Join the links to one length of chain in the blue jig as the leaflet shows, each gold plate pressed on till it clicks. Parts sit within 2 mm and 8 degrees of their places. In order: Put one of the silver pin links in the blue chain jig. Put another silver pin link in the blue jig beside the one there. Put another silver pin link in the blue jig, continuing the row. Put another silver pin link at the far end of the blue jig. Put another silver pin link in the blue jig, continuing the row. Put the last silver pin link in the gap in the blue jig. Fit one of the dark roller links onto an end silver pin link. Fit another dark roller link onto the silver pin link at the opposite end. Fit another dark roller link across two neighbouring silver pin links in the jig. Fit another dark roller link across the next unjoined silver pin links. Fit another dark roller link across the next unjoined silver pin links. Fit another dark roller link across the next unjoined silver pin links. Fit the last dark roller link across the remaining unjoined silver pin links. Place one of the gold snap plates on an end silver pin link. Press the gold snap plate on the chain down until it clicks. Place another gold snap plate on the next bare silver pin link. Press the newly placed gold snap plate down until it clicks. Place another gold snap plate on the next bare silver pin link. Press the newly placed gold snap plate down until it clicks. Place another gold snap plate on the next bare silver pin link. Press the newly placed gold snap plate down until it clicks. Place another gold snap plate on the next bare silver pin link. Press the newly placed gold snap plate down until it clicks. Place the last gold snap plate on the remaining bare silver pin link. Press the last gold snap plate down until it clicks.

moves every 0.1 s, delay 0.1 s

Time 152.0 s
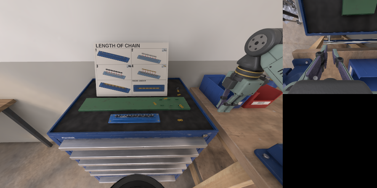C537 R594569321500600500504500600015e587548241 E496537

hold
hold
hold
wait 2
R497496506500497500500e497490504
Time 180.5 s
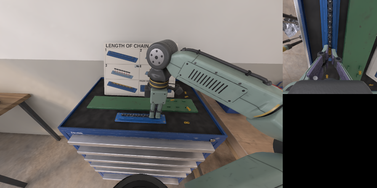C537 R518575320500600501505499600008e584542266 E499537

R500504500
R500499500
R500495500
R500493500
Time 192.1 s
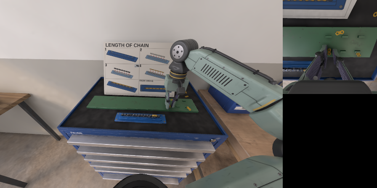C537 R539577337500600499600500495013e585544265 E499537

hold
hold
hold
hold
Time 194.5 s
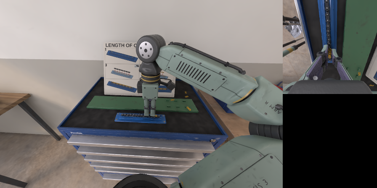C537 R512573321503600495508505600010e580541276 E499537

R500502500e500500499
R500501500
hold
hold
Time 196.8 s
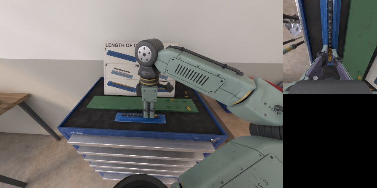C537 R511575320503600494505506600010e580542276 E499537

hold
R500500500500500500510
R500500500500500500505
hold
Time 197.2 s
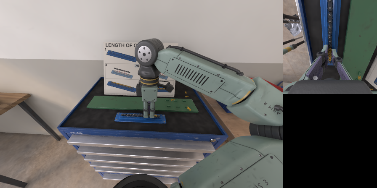C537 R511575320504600494505506600011e580542276 E499537

hold
R500498500502500501500
R500495499505500503500
R501495499505500503500
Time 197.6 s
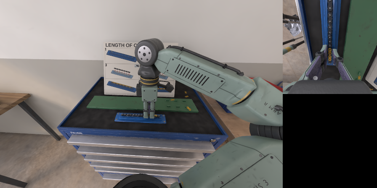C537 R511574320503600495505505600015e581542275 E499537

R501498500503500502500
R500500500
R500500500
hold
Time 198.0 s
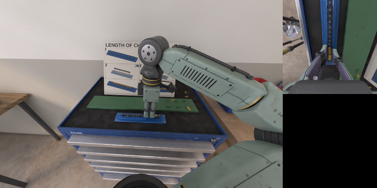C537 R511573320500600500505500600015e582544273 E499537

R500500500500500500494
hold
hold
hold
R500501500
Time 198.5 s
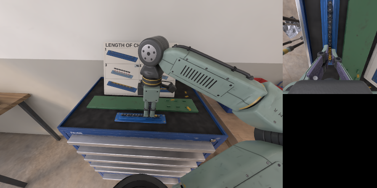C537 R511573320500600500505500600008e582544273 E499537

R500503500
R500505500
R500508500
R500509500
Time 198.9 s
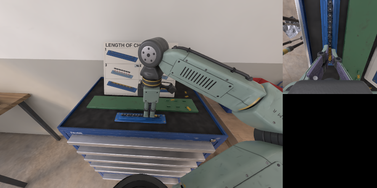C537 R511574320500600500505500600008e582544273 E499537

R500513501
R500515501
hold
R500511501e501501498
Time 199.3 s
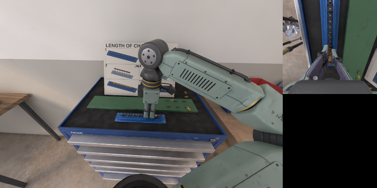C537 R511575320500600501505499600008e583545274 E499537

R500505501
R500499501
R500495500
R500493500
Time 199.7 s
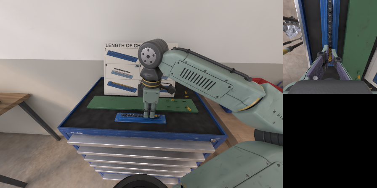C537 R511575320500600500505500600008e582544273 E499537

R500494500
R500497500
hold
hold
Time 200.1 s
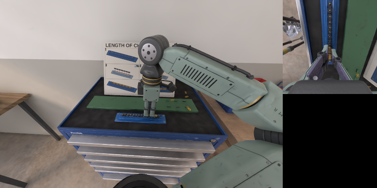C537 R511572320500600500505500600008e582543273 E499537

hold
R502497502500505500511
R504494504500511500500
R508494507500520500500e496485488
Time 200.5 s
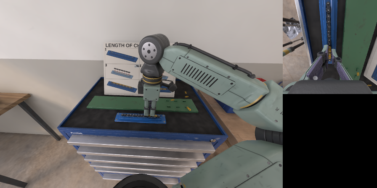C537 R512571321500600500510500599010e582543273 E499537

R511495510500527499500e496484486
R512496511501531499500e498492492
R512497511501532500500e500497496
R512498511501532500500e500499498
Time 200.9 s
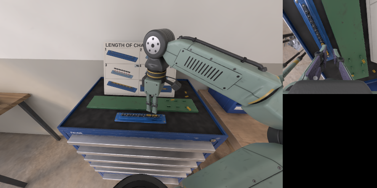C537 R516569325501600501548499588019e581537269 E499537

R512498511501532499500e500500500
R512499511501531499500e500502503
R512499512500531499500e501503504
R512500511500532499500e499499502
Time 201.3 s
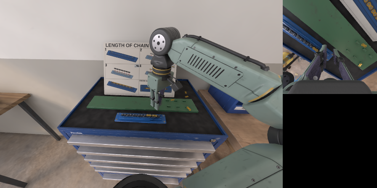C537 R522569330502600501583498556019e581538268 E499537

R512500511501532499500e499499501
R512500511501531499500e499499501
R512500511500531499500e499500503
R512500511500532499500e499499503
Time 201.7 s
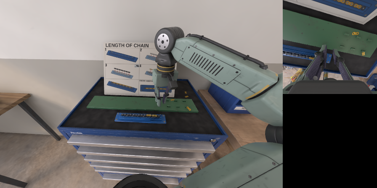C537 R527568334503600500599497512019e580538269 E499537

R511501511500531499500e498497502
R512502511500531499500e499499503
R512502511500531499500e499500503
R512502511500532499500e499500503
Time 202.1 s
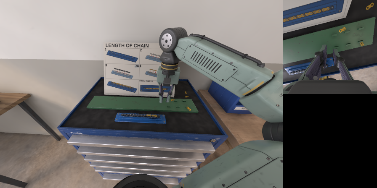C537 R532569339504600498594496466019e580537271 E499537

R512502511500532499500e499501505
R511502511500531499500e498499503
R512503511500531499500e498500504
R512504511500532499500e498499503
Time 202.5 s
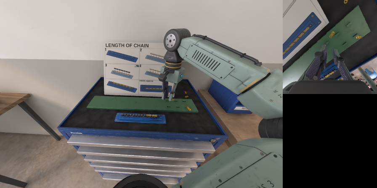C537 R537570344503600496568495427019e579537273 E499537

R511506510500531500500e498496501
R510506509500527500500e499499502
R509506508500523499500e501504504
R506507506500517499500e502507505
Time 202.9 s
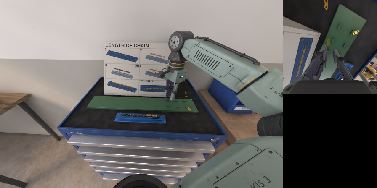C537 R542572348502600494531494405019e579536274 E499537

R504507503500510500500e503508503
R502505501500505500500e502506502
R501503501
hold
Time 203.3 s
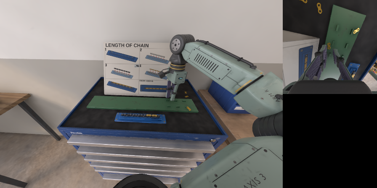C537 R543574350501600493517493402019e579539275 E499537

hold
hold
R500500500500500500492
hold
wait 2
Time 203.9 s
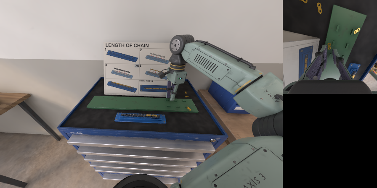C537 R543575350501600494518493402013e580540275 E499537

R500501500
R500503500500499500500
R500505500
R500504500
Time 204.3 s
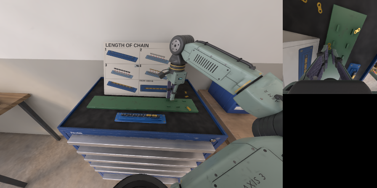C537 R543575350501600494518493402011e580540275 E499537

R500503500
R500503500
hold
hold
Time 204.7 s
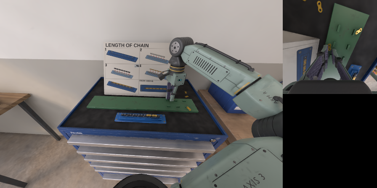C537 R543577350501600494518493402011e580541275 E499537

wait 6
R500502500499500500500
R500503500498500500500
hold
hold
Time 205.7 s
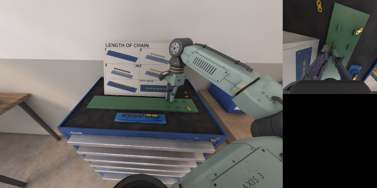C537 R543577350501600492518492402011e580541276 E499537

R500501500501500500500
hold
R500501500502500501500
R500501500502500501500
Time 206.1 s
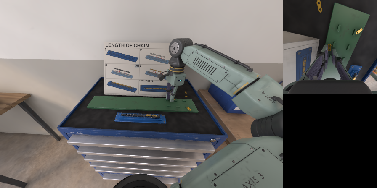C537 R543577350502600493518493402011e580541276 E499537

R500501500502500500500
hold
hold
hold
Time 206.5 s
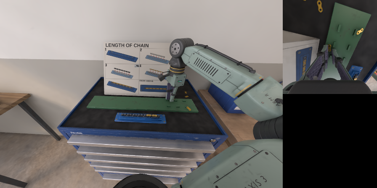C537 R543577350501600496518496402011e581541274 E499537

hold
R500501500501500501500
hold
R500501500501500500500
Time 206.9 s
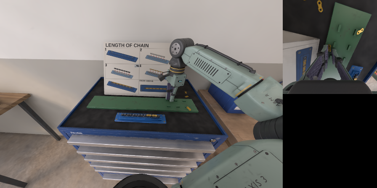C537 R543578350501600496518496402011e581542274 E499537

hold
hold
hold
R500500500500500500490
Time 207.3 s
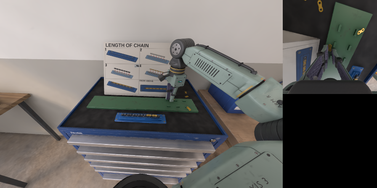C537 R543578350501600497518497402011e581542274 E499537

hold
hold
hold
hold
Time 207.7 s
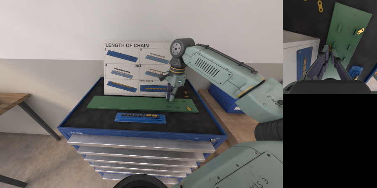C537 R543577350501600498518498402005e581542274 E499537

hold
hold
hold
hold
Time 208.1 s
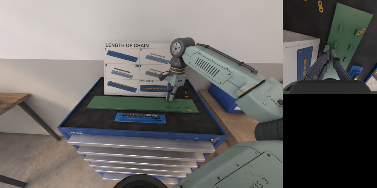C537 R543577350501600498518498402001e581542274 E499537

hold
R501501500
R501500500
hold
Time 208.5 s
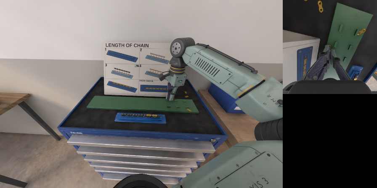C537 R543577350501600497518497402001e581542274 E499537

hold
hold
R500499500500500500510
hold
R500500500500500500505
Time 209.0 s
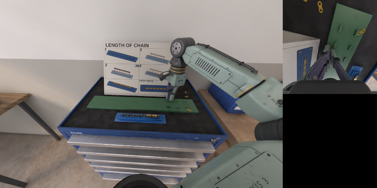C537 R543577350501600497518497402004e581542274 E499537

R500502500
R500503500
R500503500
hold
